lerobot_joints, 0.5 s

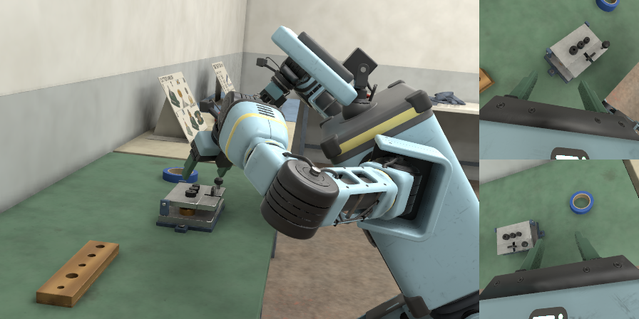R joints 154 56 -75 136 -89 98 79, 433 -217 243, 64 1 -77, 1 -100 -1, 60. L joints 132 62 -74 128 -86 67 19, 480 166 161, 41 -49 -77, -77 -63 0, 80. Torso joints 286. Base. Camera 264 1355 473, 11 -97 -22, -99 -14 9
{"right_j1.pos": 154.0, "right_j2.pos": 56.1, "right_j3.pos": -74.8, "right_j4.pos": 135.6, "right_j5.pos": -89.3, "right_j6.pos": 98.1, "right_j7.pos": 78.8, "right_grip.pos": 54, "left_j1.pos": 132.2, "left_j2.pos": 62.0, "left_j3.pos": -74.4, "left_j4.pos": 128.1, "left_j5.pos": -85.5, "left_j6.pos": 67.4, "left_j7.pos": 19.0, "left_grip.pos": 73, "t1.pos": 285.9, "forward.pos": 0.0, "left.pos": 0.0, "turn_left.pos": 0.0}

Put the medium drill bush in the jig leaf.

{"right_j1.pos": 154.0, "right_j2.pos": 56.0, "right_j3.pos": -74.8, "right_j4.pos": 135.6, "right_j5.pos": -89.3, "right_j6.pos": 98.1, "right_j7.pos": 78.8, "right_grip.pos": 54, "left_j1.pos": 132.1, "left_j2.pos": 62.5, "left_j3.pos": -74.2, "left_j4.pos": 128.3, "left_j5.pos": -85.3, "left_j6.pos": 67.5, "left_j7.pos": 18.8, "left_grip.pos": 73, "t1.pos": 285.9, "forward.pos": 0.0, "left.pos": 0.2, "turn_left.pos": 0.0}
